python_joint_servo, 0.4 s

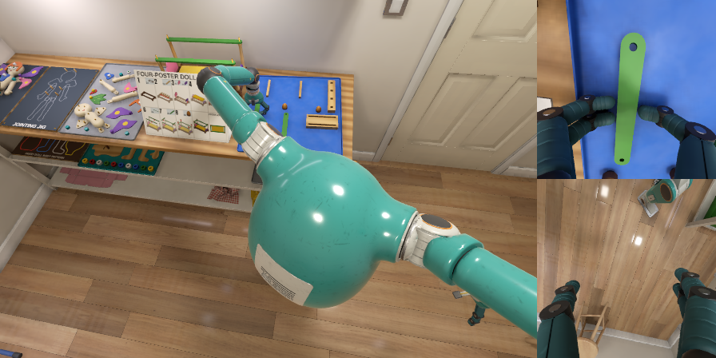R joints 65 134 -113 144 69 -36 -22, 112 -456 64, 1 1 -100, 64 77 1, 126, tips 0 -75 146, 12 74 147, -12 74 147. L joints 50 92 -73 78 -75 55 -61, 372 600 3, 0 -1 -100, 57 -82 1, 28, tips 0 23 130, 12 -22 130, -12 -22 130. Torso joints 472. Base. Camera -322 -103 1024, 37 35 -86, 62 -78 -5
right.servo_j([1.130, 2.342, -1.967, 2.510, 1.211, -0.632, -0.387])
right.gripper.move(0.126)
right.move_thumb(0.000, -0.075, 0.146)
right.move_index(0.012, 0.074, 0.147)
right.move_middle(-0.012, 0.074, 0.147)
left.servo_j([0.866, 1.606, -1.274, 1.364, -1.313, 0.967, -1.062])
left.gripper.move(0.028)
left.move_thumb(0.000, 0.023, 0.130)
left.move_index(0.012, -0.022, 0.130)
left.move_middle(-0.012, -0.022, 0.130)
torso.move(0.472)
base.move(0.000, 0.000, 0.000)

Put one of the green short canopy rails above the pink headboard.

right.servo_j([1.131, 2.342, -1.966, 2.510, 1.211, -0.633, -0.387])
left.servo_j([0.866, 1.604, -1.274, 1.362, -1.312, 0.967, -1.064])
left.gripper.move(0.018)
left.move_thumb(0.000, 0.018, 0.129)
left.move_index(0.012, -0.017, 0.130)
left.move_middle(-0.012, -0.017, 0.130)
